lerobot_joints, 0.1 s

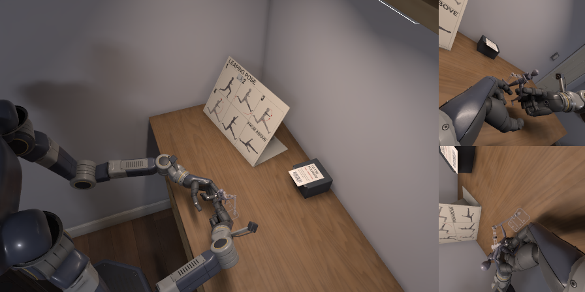R joints 56 43 -64 73 93 -68 82, 568 -156 113, 17 98 7, 39 0 -92, 0, tips 15 34 124, 18 54 125, 6 44 64, -10 41 57, -22 41 52. L joints -5 27 -20 61 88 -42 0, 549 -135 87, -21 -96 -20, -98 21 2, 40, tips 15 -9 125, 15 -84 125, 6 -43 74, -10 -40 66, -22 -39 59. Torso joints 609. Base. Camera 262 -690 1093, 34 58 -74, 86 -52 -1
{"right_j1.pos": 56.1, "right_j2.pos": 43.1, "right_j3.pos": -64.2, "right_j4.pos": 72.7, "right_j5.pos": 93.3, "right_j6.pos": -67.7, "right_j7.pos": 82.4, "right_grip.pos": 0, "right_thumb_x.pos": 15.3, "right_thumb_y.pos": 34.1, "right_thumb_z.pos": 123.6, "right_index_x.pos": 18.3, "right_index_y.pos": 53.7, "right_index_z.pos": 125.3, "right_middle_x.pos": 6.2, "right_middle_y.pos": 44.2, "right_middle_z.pos": 63.8, "right_ring_x.pos": -10.0, "right_ring_y.pos": 41.3, "right_ring_z.pos": 57.1, "right_little_x.pos": -21.5, "right_little_y.pos": 40.7, "right_little_z.pos": 51.6, "left_j1.pos": -4.8, "left_j2.pos": 27.4, "left_j3.pos": -20.0, "left_j4.pos": 60.9, "left_j5.pos": 87.7, "left_j6.pos": -42.5, "left_j7.pos": 0.2, "left_grip.pos": 41, "left_thumb_x.pos": 15.1, "left_thumb_y.pos": -9.1, "left_thumb_z.pos": 124.7, "left_index_x.pos": 15.2, "left_index_y.pos": -84.3, "left_index_z.pos": 125.4, "left_middle_x.pos": 6.1, "left_middle_y.pos": -43.3, "left_middle_z.pos": 74.2, "left_ring_x.pos": -9.7, "left_ring_y.pos": -40.2, "left_ring_z.pos": 65.9, "left_little_x.pos": -21.6, "left_little_y.pos": -38.5, "left_little_z.pos": 59.2, "t1.pos": 609.5, "forward.pos": 0.0, "left.pos": 0.0, "turn_left.pos": 0.0}

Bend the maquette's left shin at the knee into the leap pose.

{"right_j1.pos": 56.2, "right_j2.pos": 43.1, "right_j3.pos": -64.3, "right_j4.pos": 72.8, "right_j5.pos": 93.3, "right_j6.pos": -67.7, "right_j7.pos": 82.5, "right_grip.pos": 0, "right_thumb_x.pos": 16.6, "right_thumb_y.pos": 48.1, "right_thumb_z.pos": 118.8, "right_index_x.pos": 19.0, "right_index_y.pos": 38.7, "right_index_z.pos": 118.7, "right_middle_x.pos": 6.2, "right_middle_y.pos": 45.0, "right_middle_z.pos": 63.1, "right_ring_x.pos": -10.6, "right_ring_y.pos": 41.7, "right_ring_z.pos": 56.8, "right_little_x.pos": -21.4, "right_little_y.pos": 41.2, "right_little_z.pos": 51.0, "left_j1.pos": -5.8, "left_j2.pos": 25.8, "left_j3.pos": -20.5, "left_j4.pos": 62.7, "left_j5.pos": 86.7, "left_j6.pos": -40.9, "left_j7.pos": 1.2, "left_grip.pos": 41, "left_thumb_x.pos": 15.2, "left_thumb_y.pos": -9.0, "left_thumb_z.pos": 124.7, "left_index_x.pos": 15.3, "left_index_y.pos": -84.5, "left_index_z.pos": 125.4, "left_middle_x.pos": 6.1, "left_middle_y.pos": -43.1, "left_middle_z.pos": 74.3, "left_ring_x.pos": -9.6, "left_ring_y.pos": -40.3, "left_ring_z.pos": 66.3, "left_little_x.pos": -21.4, "left_little_y.pos": -38.5, "left_little_z.pos": 59.3, "t1.pos": 609.5, "forward.pos": 0.0, "left.pos": 0.1, "turn_left.pos": 0.0}
